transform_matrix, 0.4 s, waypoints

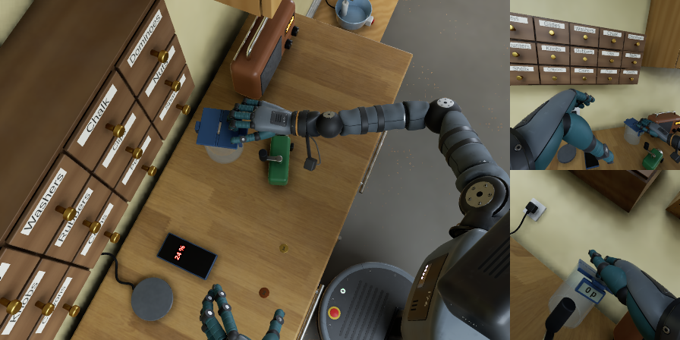R 607 -210 107, 65 18 -74, 71 21 68, 0, tips 65 96 79, 23 80 105, 4 85 111, -14 79 105, -32 69 91. L 394 165 397, 37 -70 -61, -90 -11 -42, 96, tips 15 12 123, 21 -106 124, 4 -106 125, -13 -107 122, -28 -104 102. Camera 335 171 1170, 18 -27 -95, -91 -42 -5
right matrix: -0.277 0.708 0.650 0.607 0.961 0.207 0.184 -0.210 -0.004 0.675 -0.737 0.107; gripper: 0.000; thumb: 0.065 0.096 0.079; index: 0.023 0.080 0.105; middle: 0.004 0.085 0.111; ring: -0.014 0.079 0.105; little: -0.032 0.069 0.091
left matrix: -0.225 -0.903 0.366 0.394 -0.707 -0.107 -0.699 0.165 0.671 -0.416 -0.614 0.397; gripper: 0.096; thumb: 0.015 0.012 0.123; index: 0.021 -0.106 0.124; middle: 0.004 -0.106 0.125; ring: -0.013 -0.107 0.122; little: -0.028 -0.104 0.102

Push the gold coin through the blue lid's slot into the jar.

right matrix: -0.277 0.710 0.647 0.605 0.961 0.207 0.185 -0.210 -0.003 0.673 -0.740 0.113; thumb: 0.064 0.097 0.079; middle: 0.005 0.083 0.112; ring: -0.014 0.079 0.106; little: -0.032 0.068 0.091
left matrix: -0.225 -0.903 0.366 0.395 -0.707 -0.107 -0.699 0.166 0.671 -0.416 -0.614 0.396
